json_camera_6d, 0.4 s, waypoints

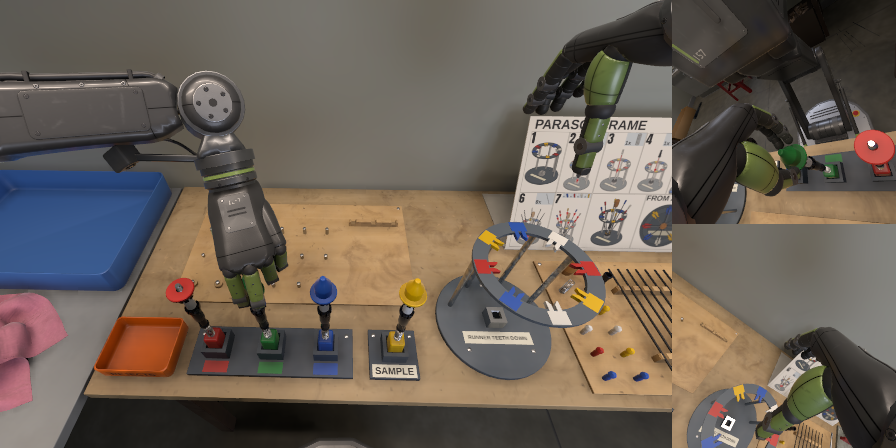R 251 -106 368, 0 66 75, 0 -75 66, 96, tips 15 -12 123, 21 106 124, 4 106 125, -13 107 122, -28 104 102. L -118 79 436, -1 66 75, -34 -71 62, 31, tips 15 -24 125, 23 -70 126, 6 -70 125, -9 -40 65, -21 -39 59. Base. Head 0 49. Camera 618, 0 -66 -75
{"right": {"position": [0.251, -0.106, 0.368], "rotation": [-1.000, 0.000, -0.001, -0.001, -0.751, 0.660], "gripper": 0.096, "thumb": [0.015, -0.012, 0.123], "index": [0.021, 0.106, 0.124], "middle": [0.004, 0.106, 0.125], "ring": [-0.013, 0.107, 0.122], "little": [-0.028, 0.104, 0.102]}, "left": {"position": [-0.118, 0.079, 0.436], "rotation": [-0.940, 0.252, -0.231, -0.342, -0.710, 0.616], "gripper": 0.031, "thumb": [0.015, -0.024, 0.125], "index": [0.023, -0.070, 0.126], "middle": [0.006, -0.070, 0.125], "ring": [-0.009, -0.040, 0.065], "little": [-0.021, -0.039, 0.059]}, "base": [0.000, 0.000, 0.000], "head": [-0.001, 0.850]}

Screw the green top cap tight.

{"right": {"position": [0.252, -0.106, 0.367], "rotation": [-1.000, 0.000, 0.000, 0.000, -0.752, 0.660], "gripper": 0.096, "thumb": [0.015, -0.012, 0.123], "index": [0.021, 0.106, 0.124], "middle": [0.004, 0.106, 0.125], "ring": [-0.013, 0.107, 0.122], "little": [-0.028, 0.104, 0.102]}, "left": {"position": [-0.119, 0.079, 0.436], "rotation": [-0.282, 0.718, -0.637, -0.959, -0.213, 0.184], "gripper": 0.031, "thumb": [0.015, -0.024, 0.125], "index": [0.023, -0.069, 0.126], "middle": [0.006, -0.070, 0.125], "ring": [-0.010, -0.040, 0.065], "little": [-0.021, -0.039, 0.060]}, "base": [0.000, 0.000, 0.000], "head": [-0.002, 0.849]}
